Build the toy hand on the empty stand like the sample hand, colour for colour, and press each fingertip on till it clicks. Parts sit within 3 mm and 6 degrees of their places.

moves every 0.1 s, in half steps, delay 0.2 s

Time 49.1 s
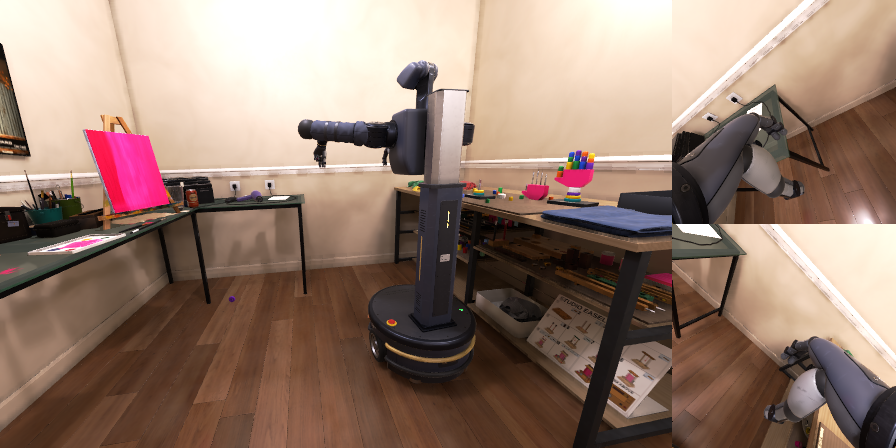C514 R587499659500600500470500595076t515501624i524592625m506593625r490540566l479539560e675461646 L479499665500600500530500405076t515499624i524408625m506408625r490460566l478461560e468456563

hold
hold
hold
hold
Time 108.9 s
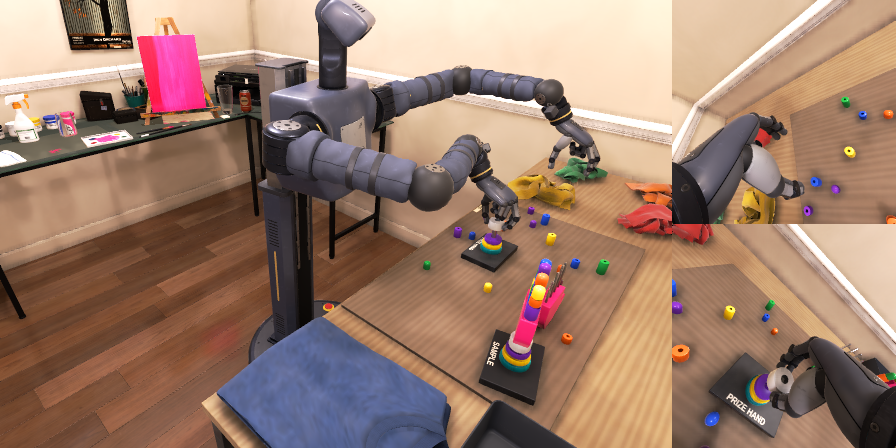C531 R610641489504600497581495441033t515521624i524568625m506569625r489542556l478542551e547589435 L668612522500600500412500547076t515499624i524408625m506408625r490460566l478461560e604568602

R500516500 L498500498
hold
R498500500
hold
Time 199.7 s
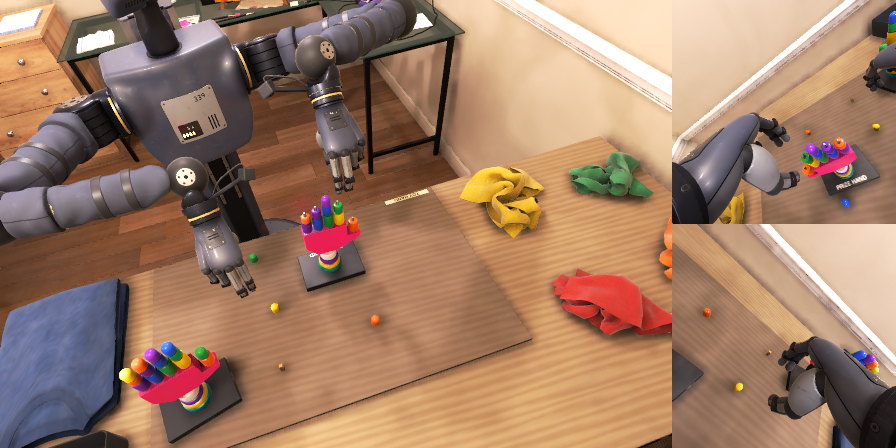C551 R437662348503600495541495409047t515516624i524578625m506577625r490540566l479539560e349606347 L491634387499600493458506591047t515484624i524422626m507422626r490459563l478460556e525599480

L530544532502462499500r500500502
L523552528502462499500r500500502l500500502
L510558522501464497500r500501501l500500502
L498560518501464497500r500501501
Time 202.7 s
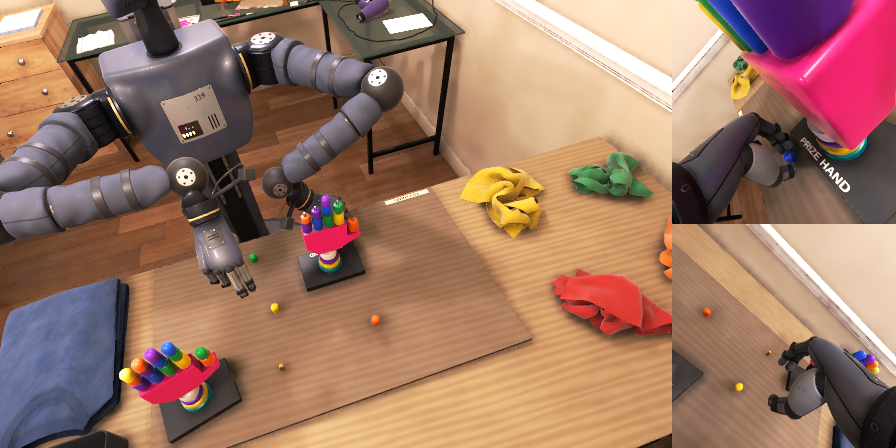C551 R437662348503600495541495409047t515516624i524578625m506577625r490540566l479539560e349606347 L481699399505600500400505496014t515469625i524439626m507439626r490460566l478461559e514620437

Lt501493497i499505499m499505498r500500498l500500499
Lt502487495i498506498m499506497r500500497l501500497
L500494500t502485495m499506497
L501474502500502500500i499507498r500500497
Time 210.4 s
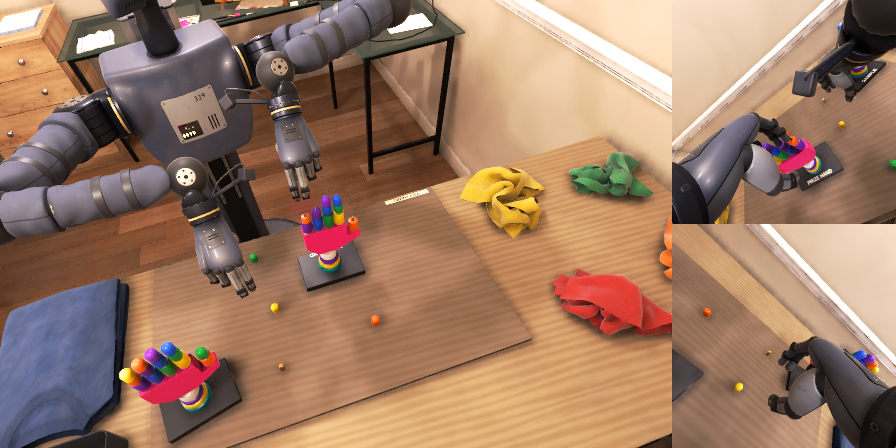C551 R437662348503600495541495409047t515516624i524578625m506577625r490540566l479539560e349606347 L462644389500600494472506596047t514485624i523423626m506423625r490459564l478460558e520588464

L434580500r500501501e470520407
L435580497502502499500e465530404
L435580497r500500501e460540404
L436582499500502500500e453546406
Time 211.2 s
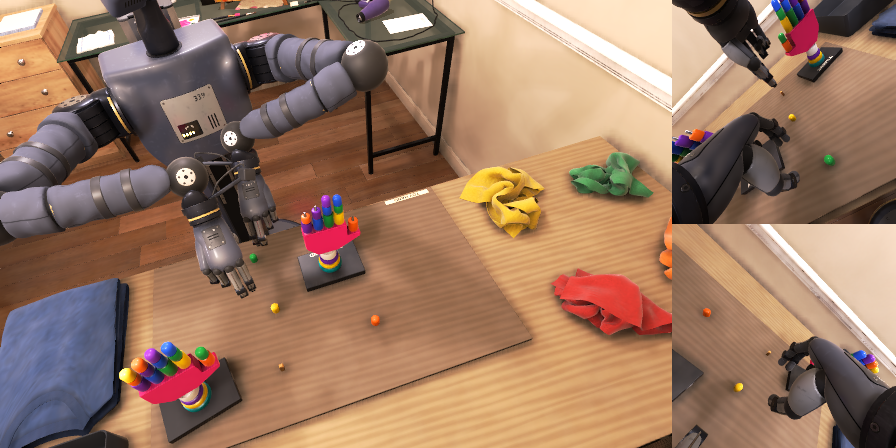C551 R437662348503600495541495409047t515516624i524578625m506577625r490540566l479539560e349605347 L433680388501600495475505597047t514485624i523423626m507422625r490460566l478461559e502604424

L470546500
L487526500
L498512501e497522499
Le503518503
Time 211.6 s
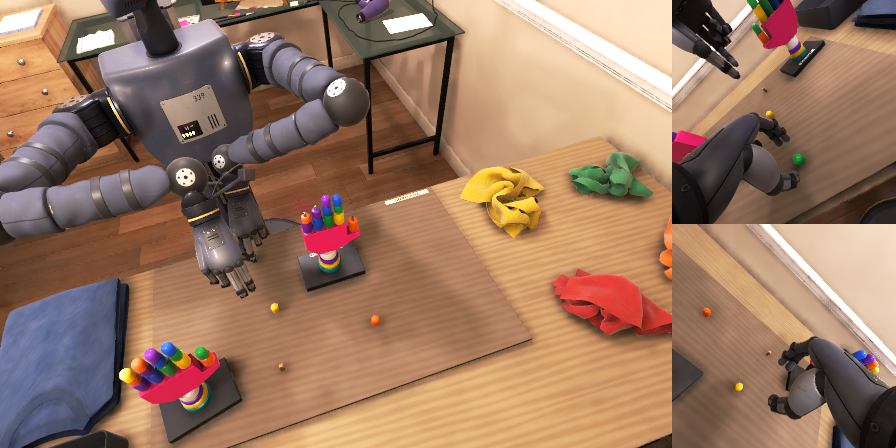C551 R437662348503600495541495409047t515516624i524578625m506577625r490540566l479539560e349606347 L426691388501600495475505597047t514485624i523423626m507422625r490460566l478461559e494613416

hold
hold
L501518497t501496501i500505500m500504500e503526501
L501534497499500498500t501488501i500513500m500512500e506552504
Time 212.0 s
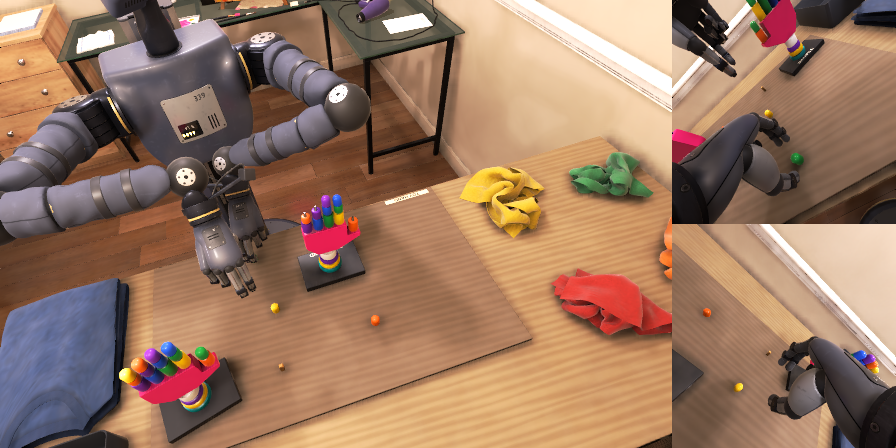C551 R437662348503600495541495409047t515516624i524578625m506577625r490540566l479539560e349606347 L426692388501600495475505597047t514485624i523423626m507422625r490460566l478461559e495615417

L502534499t500488500i500513500m500512500e503544503
L502524499t500488500i500513500m500512500e498522501
Lt500488500i500507500m500511500e500508500
Lt500491500i500506500m500505500
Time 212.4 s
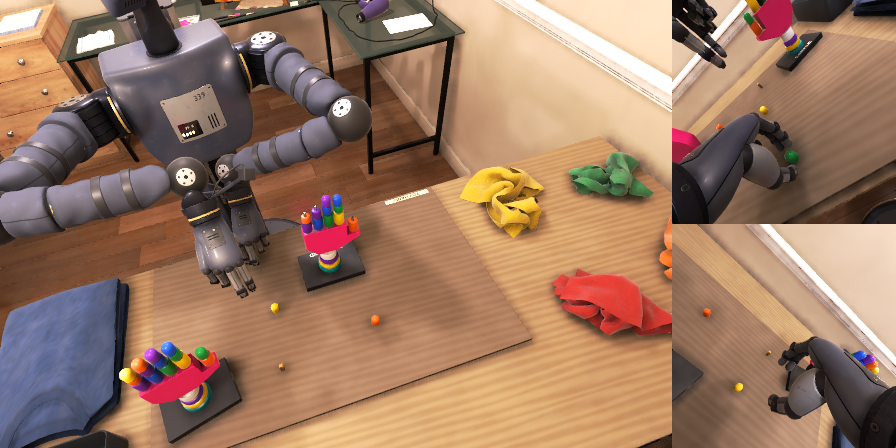C551 R437662348503600495541495409047t515516624i524578625m506577625r490540566l479539560e349605347 L426698387502600495475505597022t515473625i524436626m507434625r490460566l478461559e495624417

L500500500t500495500m500505500
Lt500497498i499505498m499502498r500500499
L500498500t501492497i499507498m499504498r500500497l500500498
L500494500t502490496i499507497m499504497l501500497
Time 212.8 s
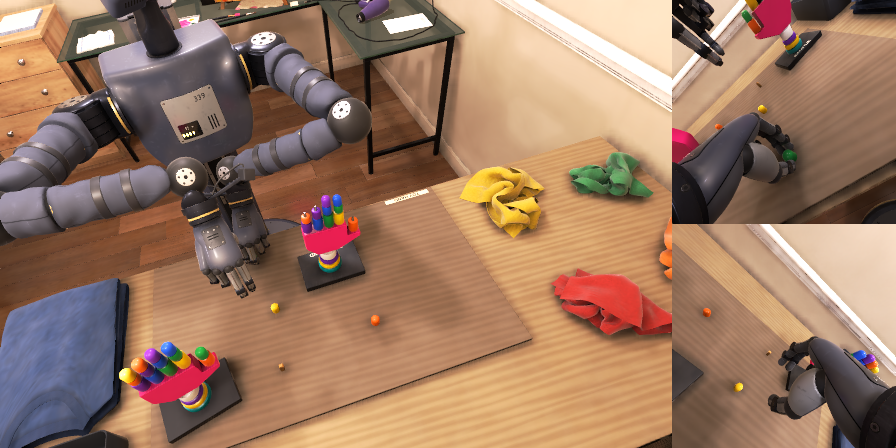C551 R437662348503600495541495409047t515516624i524578625m506577625r490540566l479539560e349606347 L426699387502600495475505597013t515468625i524440626m507440626r490460566l478461559e495624417

L504472501i499505498m500503499r500500497
L513448500r500500497l501499497
L525424500502498499500r500500497
L542410498502494499500i499506498r500500497l500500498e536430536
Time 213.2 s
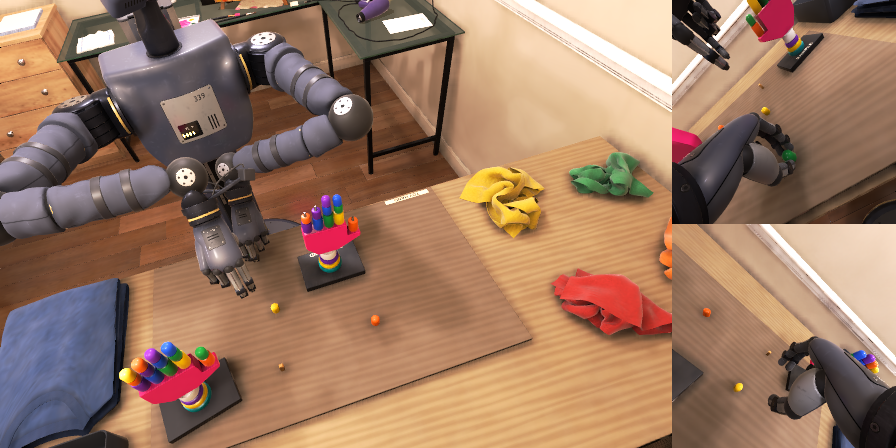C551 R437662348503600495541495409047t515516624i524578625m506577625r490540566l479539560e349606347 L428693387502600495475505597011t515467624i524441625m506441625r490460562l479461556e497620419

L553406501r500500497l500500498e546424554
L559408505500498500500t502490497i499507498m500504498l500500498e552432569
L564412507500498500500r500499497l500499498e556444580
L567414504500498500500l500499498e552450588
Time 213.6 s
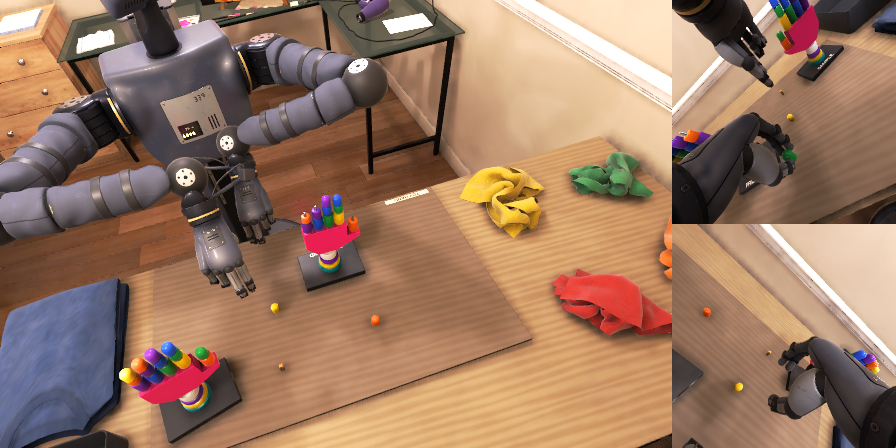C551 R437662348503600496541495409047t515516624i524578625m506577625r490540566l479539560e349606347 L439672387502600495472505596011t515467624i524441625m506441625r490460559l479460553e508605430

L570418507500498500500e548460595
L574422510500498500500r499499499l500499499e542468602
L577426513500496500500e536476604
L580426512
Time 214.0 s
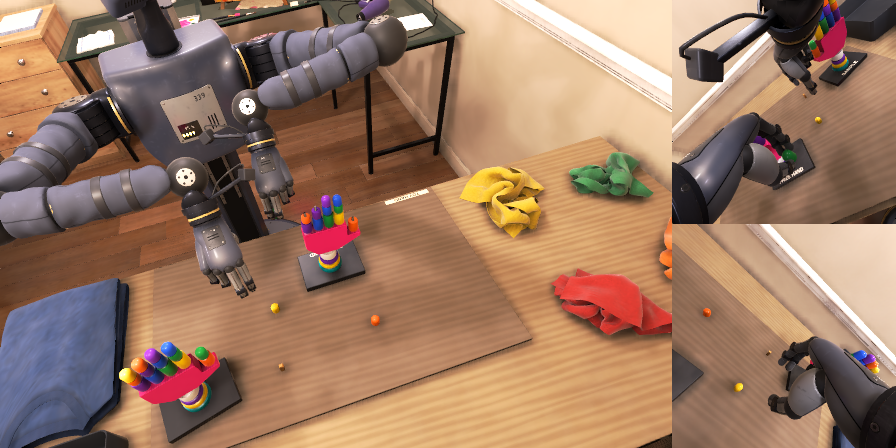C551 R437662348503600496541495409047t515516624i524578625m506577625r490540566l479539560e349606347 L454654389502600495471505596011t515467624i524441626m506441625r490459557l478459551e518596452

L583428507500496500500r500498499
L585434502502494499500
L592454491502494499500
L596476479500496500500
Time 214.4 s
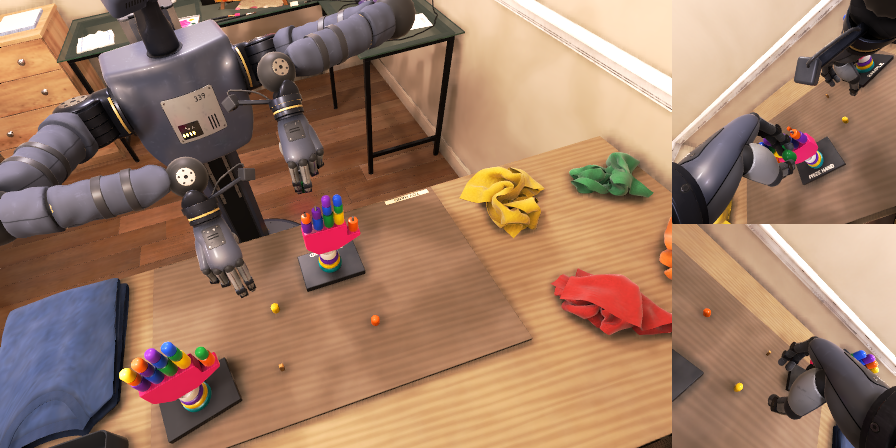C551 R437662349503600495541495409047t515516624i524578625m506577625r490540566l479539560e349606347 L473638391502600495467505594011t515467624i524441626m506441625r490457556l478458551e524595472

L593506470499496498500e509520531
L582532467499494498500t502488496i498508497
L548554473t502487496i498509497m500504498
L510566482
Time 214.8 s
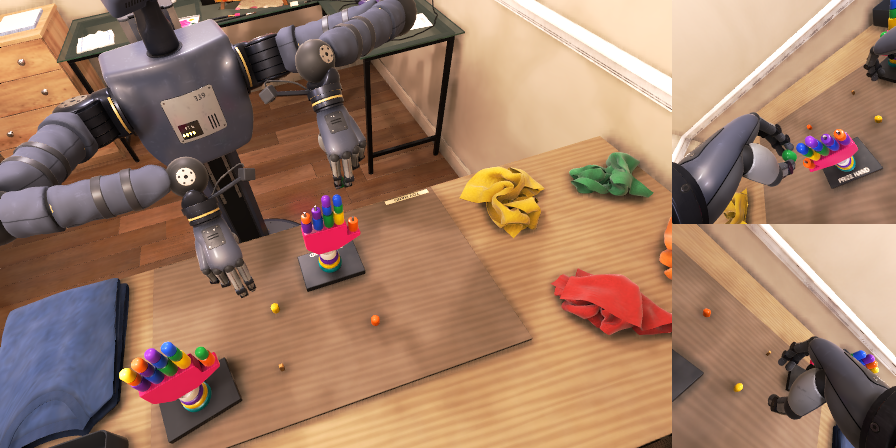C551 R437662348503600495541495409047t515516624i524578625m506577625r490540566l479539560e349605347 L493638386502600496464505593011t515467624i524441626m506441625r490457556l478458551e526599479

L491564493
L486554503
L491534505500498500500
L497518503
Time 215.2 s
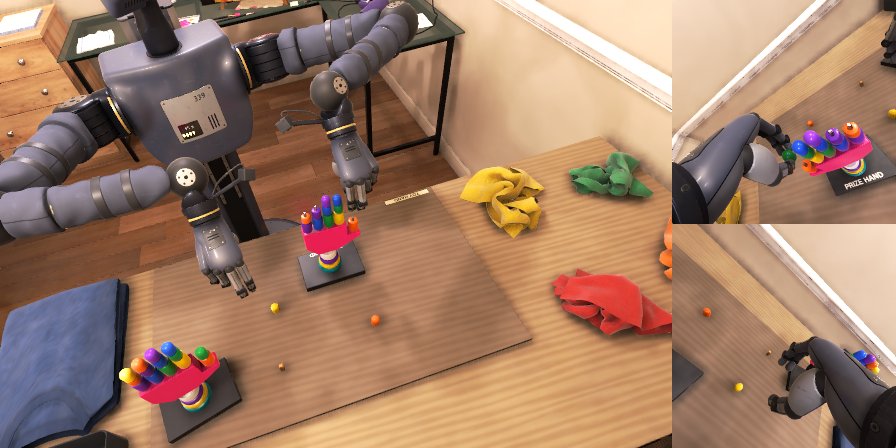C551 R437662348503600495541495409047t515516624i524578625m506577625r490540566l479539560e349606347 L493652383502600496464505593011t515467624i524441625m507441624r490457556l478458551e527605478

L498510501
L499506498
hold
hold
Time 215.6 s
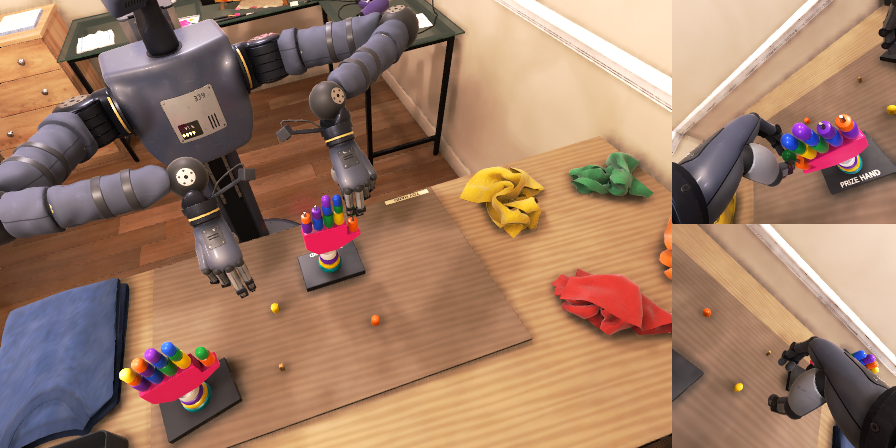C551 R437662348503600495541495409047t515516624i524578625m506577625r490540566l479539560e349606347 L493655384502600496463505593011t515467624i524441625m507441624r490457556l478458551e527606477

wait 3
L501506504497500503500
L501512508494500506500
L503512508
L501510502
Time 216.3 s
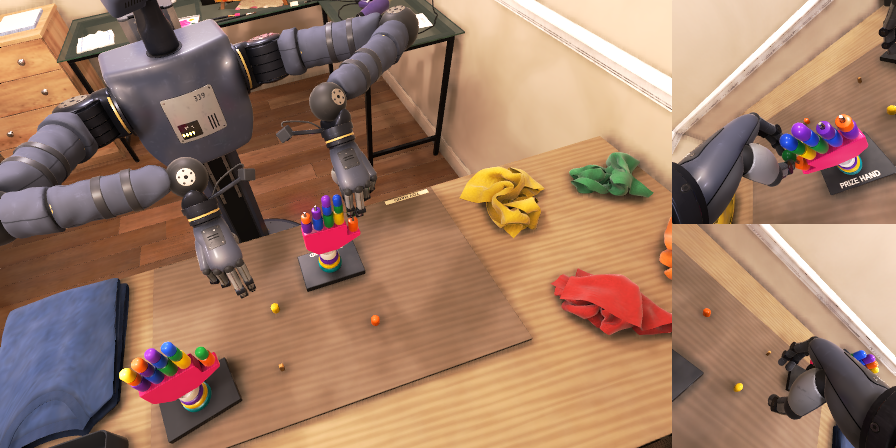C551 R437662348503600495541495409047t515516624i524578625m506577625r490540566l479539560e349606347 L493656384501600494463506593011t515467624i524441625m507441624r490457556l478458551e527607480

L499512498498500501500
L497514499
Le501498502
hold
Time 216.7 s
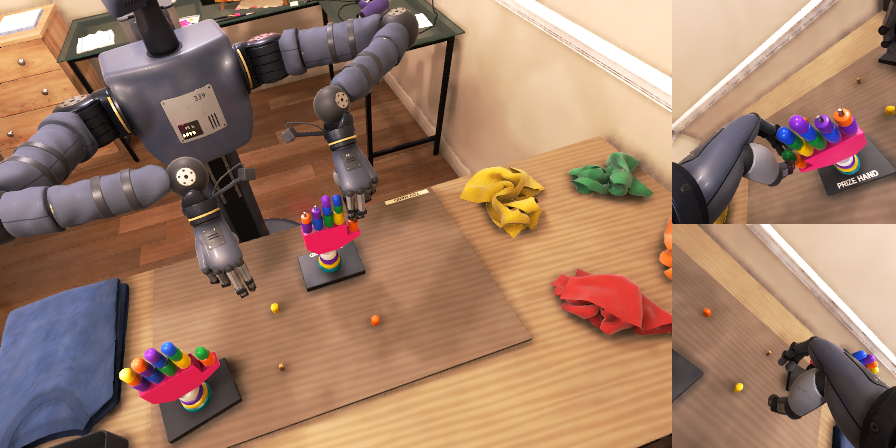C551 R437662348503600495541495409047t515516624i524578625m506577625r490540566l479539560e349606347 L493658384499600492463507592011t515467624i524441625m507441624r490457556l478458551e527609480

hold
hold
L500506500t504480493i497513495m499507498
L500510500t505475490i497516494m499510497
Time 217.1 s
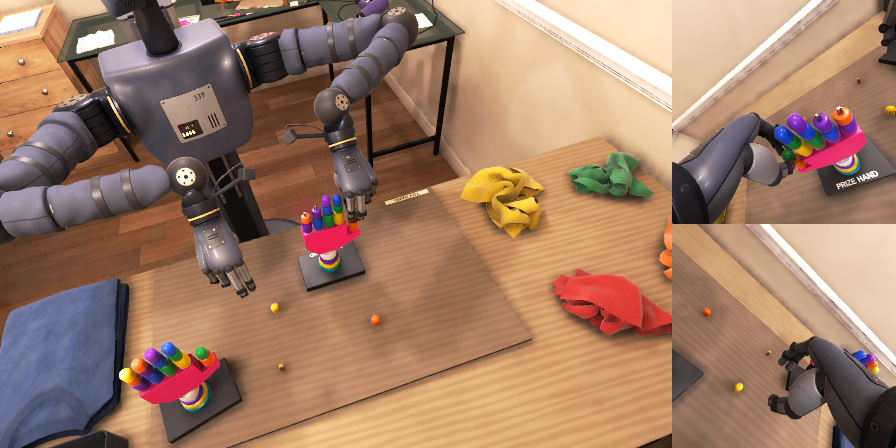C551 R437662348503600495541495409047t515516624i524578625m506577625r490540566l479539560e349605347 L493659384499600492463507592011t514467624i524441625m507441624r490457556l478458551e527608480

L500516500t505474489i497516493m499510496
L498522501
L498528501i497516493m499510495
L498530501
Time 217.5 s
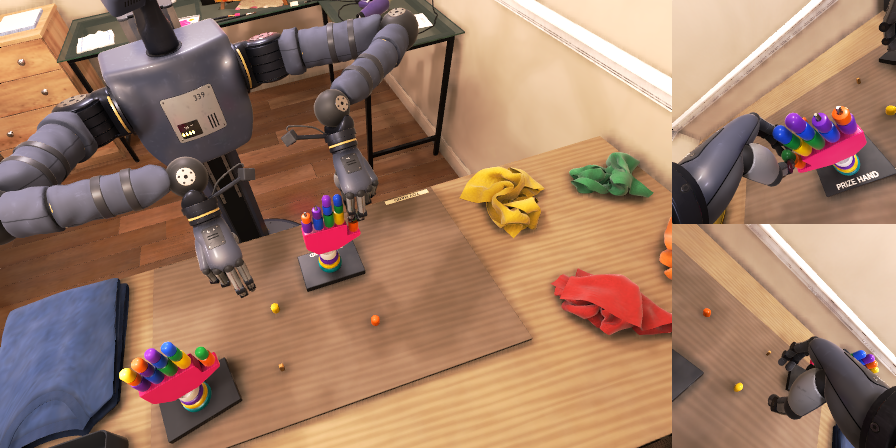C551 R437662349503600495541495409047t515516624i524578625m506577625r490540566l479539560e349605347 L493660384499600491463508592009t515466623i524442625m506441624r490457556l478458551e527609480

L498530501t504474490i498514495m500512495
hold
L500518500
L500510500
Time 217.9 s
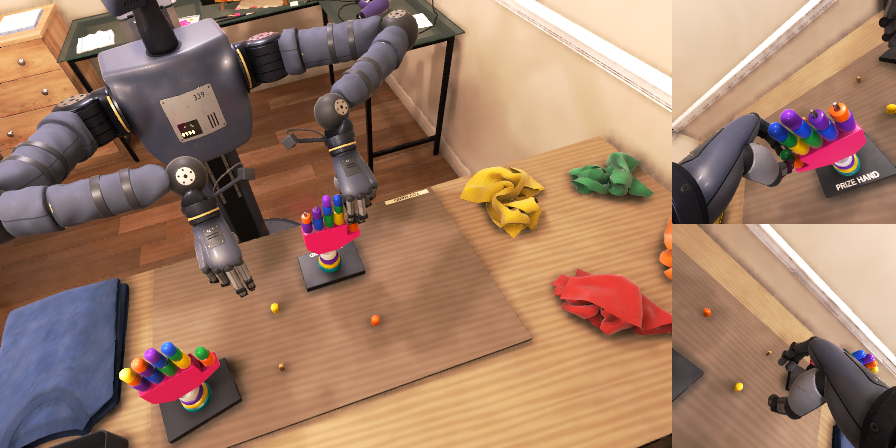C551 R437662349503600495541495409047t515516624i524578625m506577625r490540566l479539560e349605347 L493661384500600490463509592008t514465623i524442625m506441624r490457556l478458551e527610480

L500504500
L498498501
L498498501
hold
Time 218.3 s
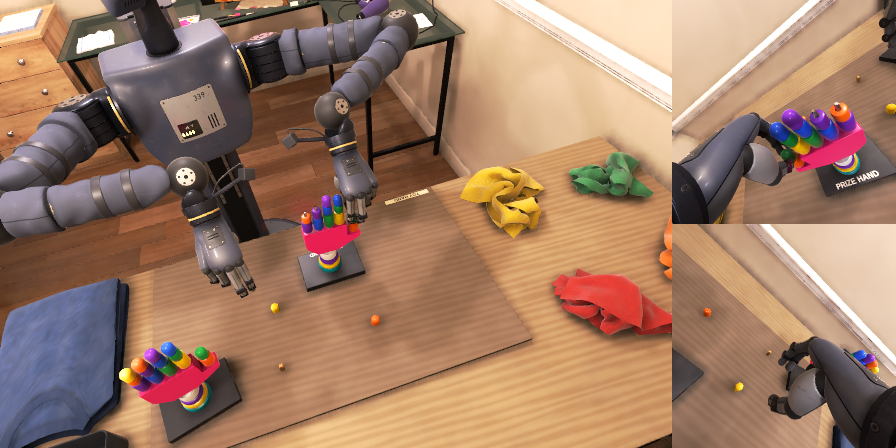C551 R437662348503600495541495409047t515516624i524578625m506577625r490540566l479539560e349605347 L493661384499600492463507592008t514465623i525442625m506440625r490457556l478458551e527609480

hold
L500498500t502487496i498507498m499507498
Lt500501500i500501500m500501500
Lt500501500i500499500m500498500
L500494500t500502500i500497500m501497500
L500476500t500503500i500496500m500496500
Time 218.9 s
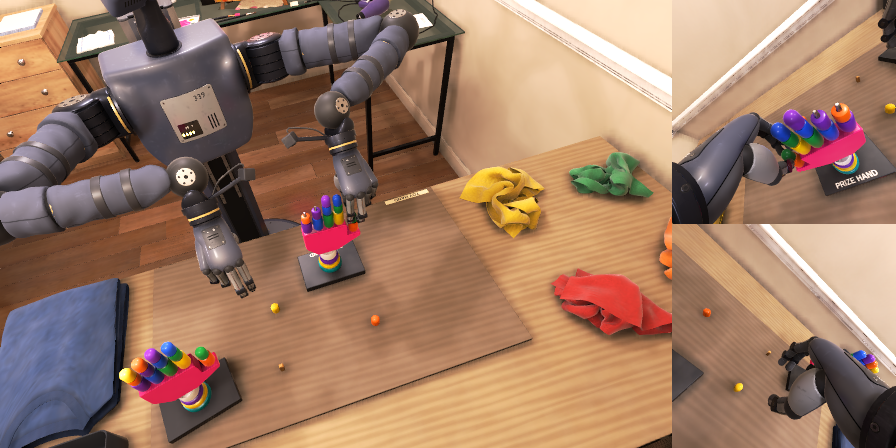C551 R437662348503600495541495409047t515516624i524578625m506577625r490540566l479539560e349605347 L493661384499600492463507592011t514466624i526441626m506440625r490457556l478458551e527609480

L504456494t500508500i500491499m500492500r500501502l500501501e496476499
L515448476502504499500t501516500i499484499m500485500r500504503l500500503e496474489
L524454453502508499500r500501505l500501503e494478470
L531482432502510499500r500501503l501502506
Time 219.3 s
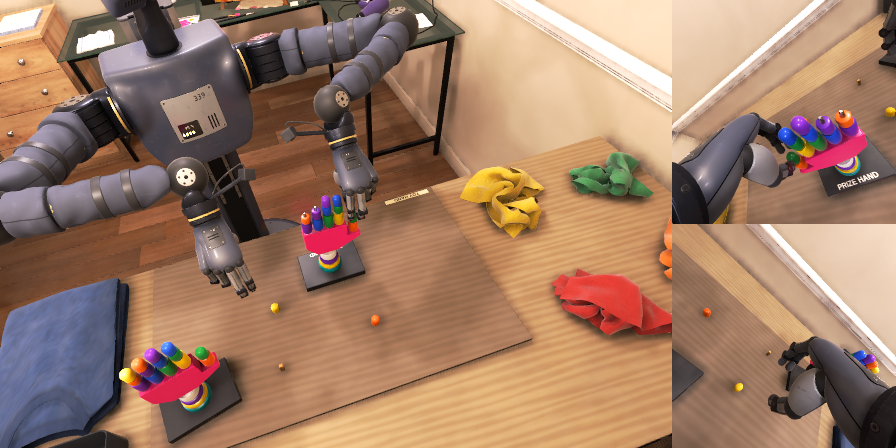C551 R437662349503600495541495409047t515516624i524578625m506577625r490540566l479539560e349606347 L494654383499600492463507593023t514472624i526434625m506433625r490458557l478459552e527606479

L535512418501510497500i499497500r500499505
L525538415499510498500r500501505l500500503
L514556419499512498500r500501505l500500502
L506568426499512498500r500500502
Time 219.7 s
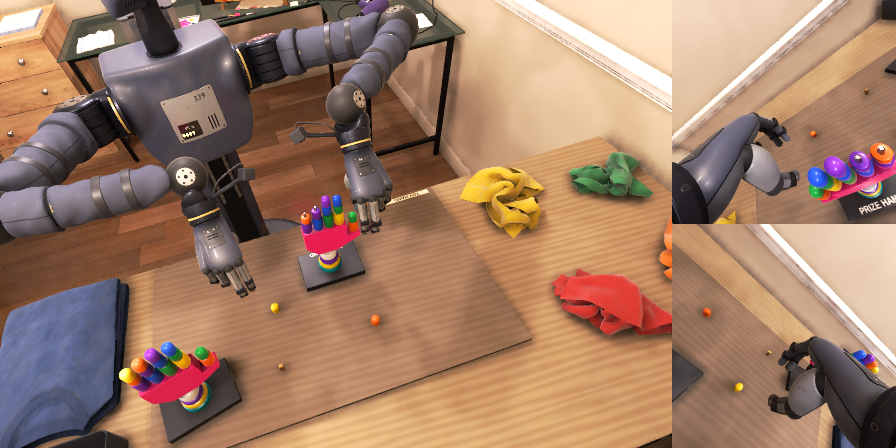C551 R437662348503600495541495409047t515516624i524578625m506577625r490540566l479539560e349606347 L501652368500600494470506595046t515483624i524422625m507422625r490459562l479461558e525605467

L502576432499512498500r500500501e484526436
L500580434499512498500l501500501
L500584439499512498500
L497590450501512497500
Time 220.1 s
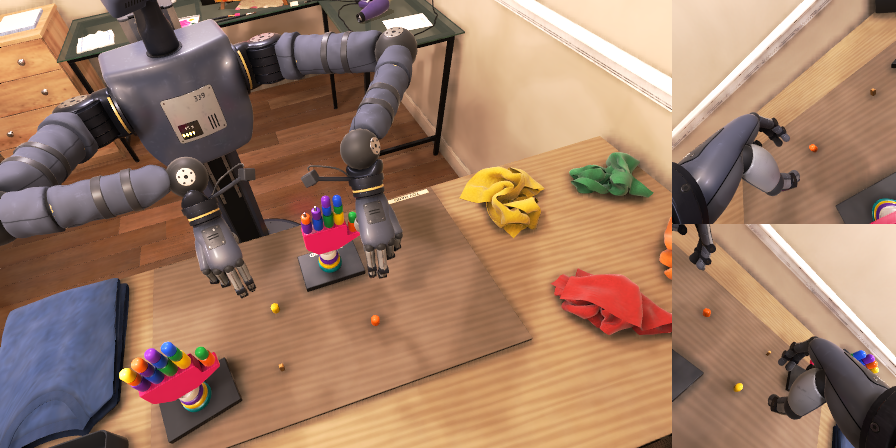C551 R437662348503600495541495409047t515516624i524578625m506577625r490540566l479539560e349605347 L502667351500600495479505598047t515484624i524422625m507422625r490460566l478461559e522611452

L499588460501510497500
L498574477500506500500e485532469
L499554492498504501500
L502530499
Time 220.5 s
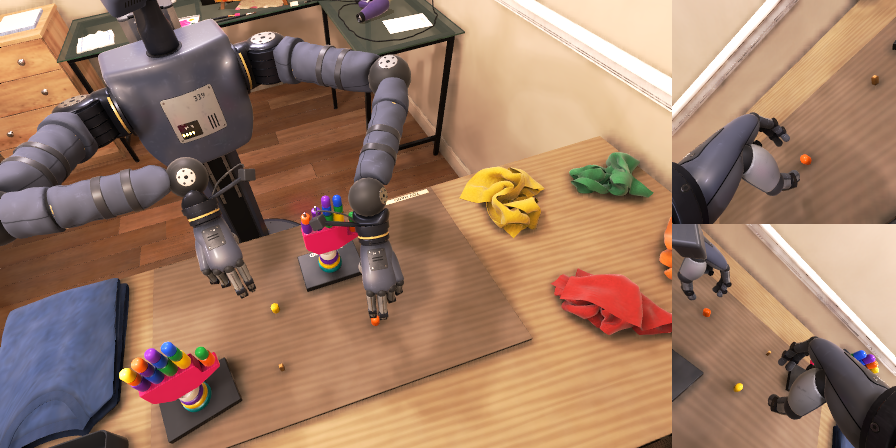C551 R437662348503600495541495409047t515516624i524578625m506577625r490540566l479539560e349606347 L502686341501600496487504599047t515484624i524422625m507422625r490460566l479461560e517620443

L500514500
hold
hold
hold
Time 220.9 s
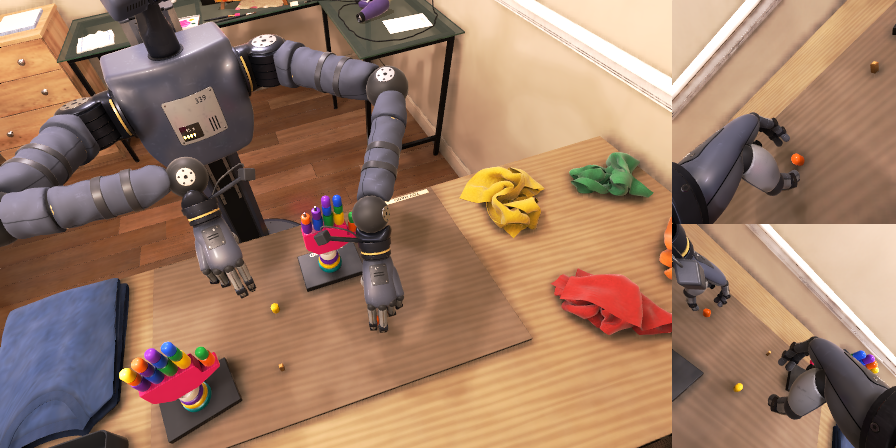C551 R437662348503600495541495409047t515516624i524578625m506577625r490540566l479539560e349606347 L502692340500600495489505599047t515484624i524422625m507422625r490460566l479461560e517622442

R504520501 L499518503499498498500t500492500i500508500m500508500
R510542503 L499534503t500489500i500512500m500512500
R517564505 L500534500t500489500i500512500m500512500
R521580505 L501522497t500490500i500511500m500512500
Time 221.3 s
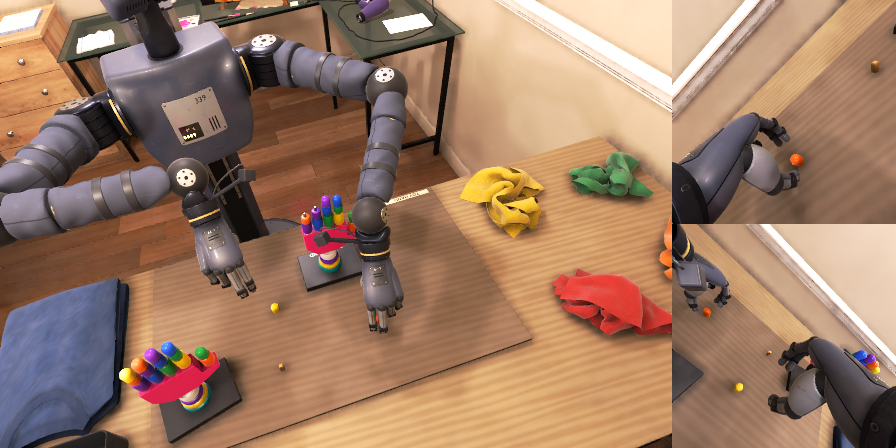C551 R438665349503600495541495409047t515516624i524578625m506577625r490540566l479539560e350609347 L502694340501600495488505599039t515480624i524426625m507426625r490460566l479461560e517624442

R523588507e536544500 L497512499t500491500i500510500m500505500
R521586505e534542501 L498504501t500492500i500505500m500506500
R515570505e527538503 Lt500498500i500504500m500504500
R508550504 Li499502499m500503499
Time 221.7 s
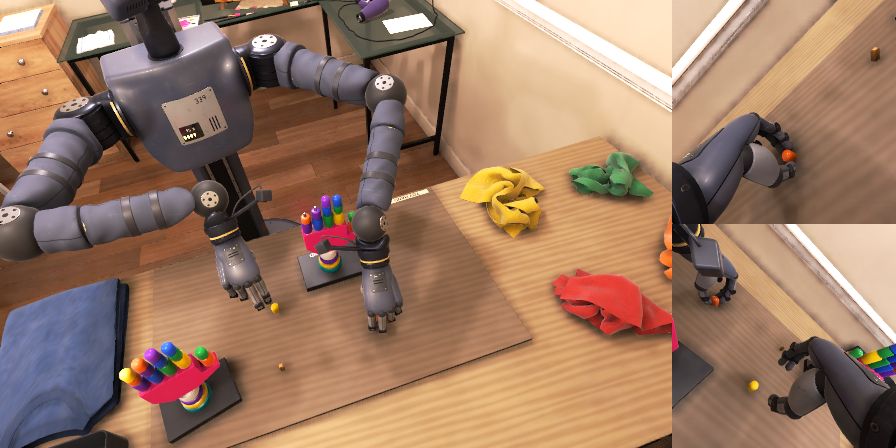C551 R442683350502600496541495409047t515516624i524578625m506577625r490540566l479539560e357619347 L502699340501600495488505599014t515468624i524440626m507438626r490460566l479461560e516626441

R504526501 L500498500t501494498i499504499m499504498r500500498l500500498
L500492500t501491497i499504498r500500497
L499472503t501489497i499505499m500505499l501500497
R499498503 L498446505m500505498r500500497
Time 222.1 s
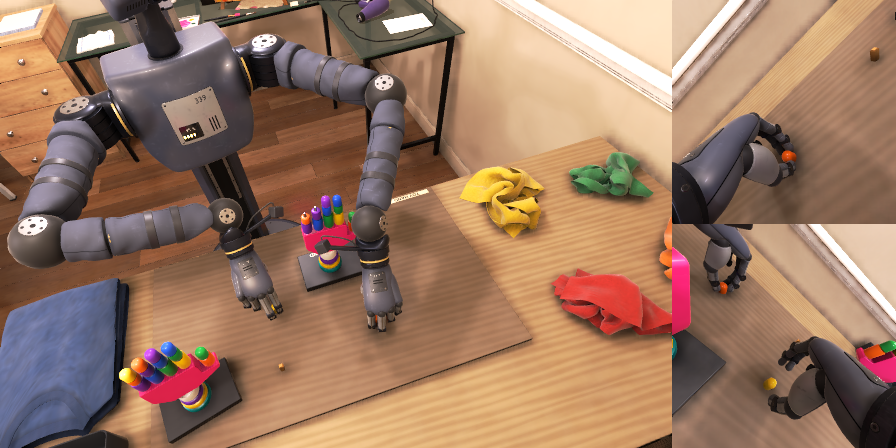C551 R444692350503600496541495409047t515516624i524578625m506577625r490540566l479539560e359623347 L502699340501600495488505599012t515468624i524441625m506441625r490460565l479461559e516626441

L493420511500498500500t501491498i499506499r500500497l501500498e512458517
L486404520500496500500i499506498l500500498e512446523
R500500500 L479398526t501490497r500500497l500500498e512444528
L477398531501496502500
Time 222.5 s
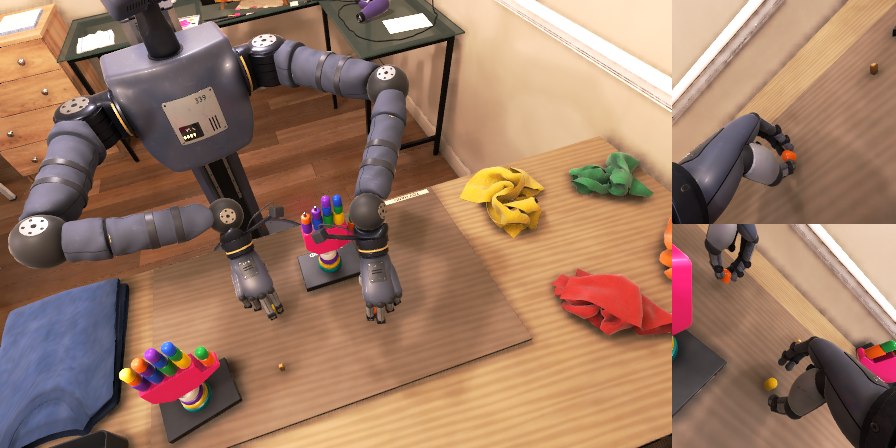C551 R444692350503600495541495409047t515516624i524578625m506577625r490540566l479539560e359623347 L501685342501600495487506599011t515467624i524442626m506441625r490460561l479461556e519617445

L475400536t501488496m500505498r500499497l500499498
L471402540502498499500t501487496i499506498m500506498l500499498
L470404540502496499500i498507498l500499498e504452528
L468406543t501487496m500507497r499499498l500499498e502452529
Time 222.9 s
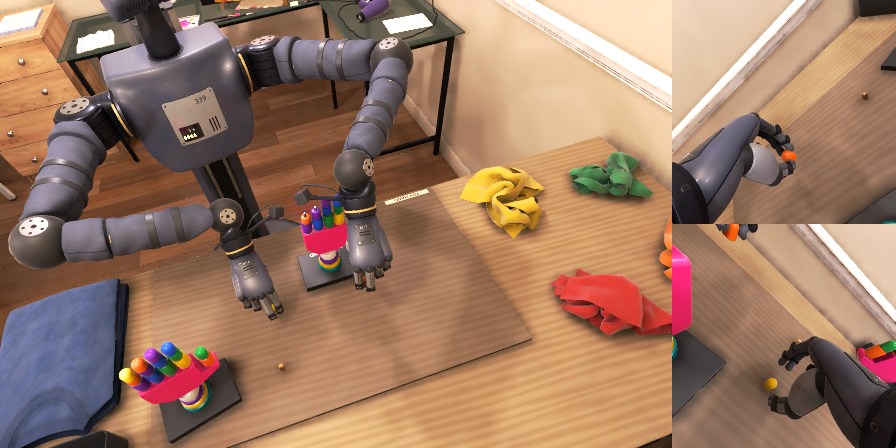C551 R444692350503600496541495409047t515516624i524578625m506577625r490540566l479539560e359623347 L496663349501600494484506599011t515467624i524442625m506441625r490460559l479460553e521607452

L465408546500498500500e499454528
L462412549500496500500l500499499e497456527
L460420556r500498499
L455434565503498501500
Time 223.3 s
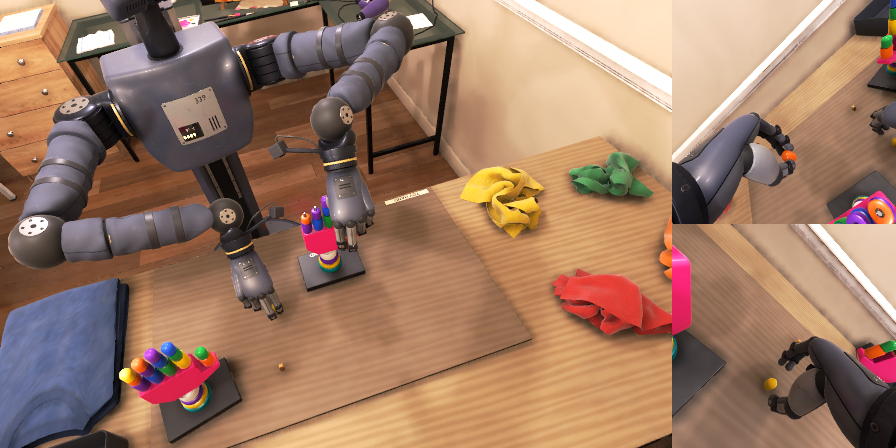C551 R444692350503600495541495409047t515516624i524578625m506577625r490540566l479539560e359623347 L488642359502600494482506598011t515467624i523442626m507441625r490459556l478459551e521597459

L452466570503498501500
L452500568
L466526548500498500500e505500520
L483538525e503504509
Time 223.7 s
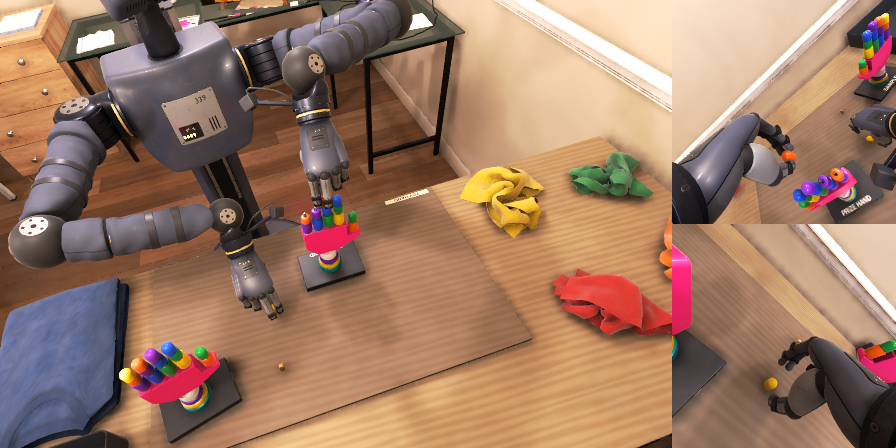C551 R444692350503600496541495409047t515516624i524578625m506577625r490540566l479539560e359623347 L478631374502600495480506598011t515467624i523442626m507441625r490457556l478458551e521593466

L494530508t501489497i499506498m499505498
L498518501t500491497i499505498m499504498
L500510500
L500506500
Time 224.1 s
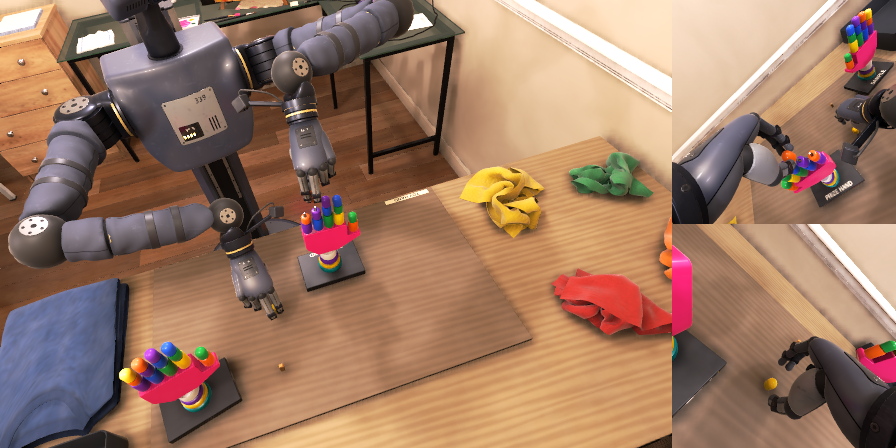C551 R444692350503600495541495409047t515516624i524578625m506577625r490540566l479539560e359623347 L475637379502600494479506598011t515467624i523442626m506441626r490457556l478458551e522594467

hold
L500502500
hold
hold
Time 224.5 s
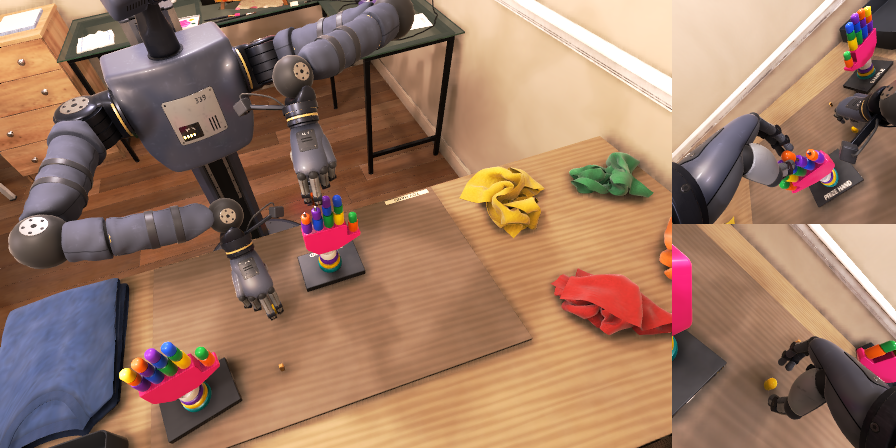C551 R444692350503600495541495409047t515516624i524578625m506577625r490540566l479539560e359623347 L475638379502600495479506598011t514467624i523442625m506441625r490457556l478458551e522594467

hold
L500504500499500503500
L499508498498500505500
L499510498
L500510500
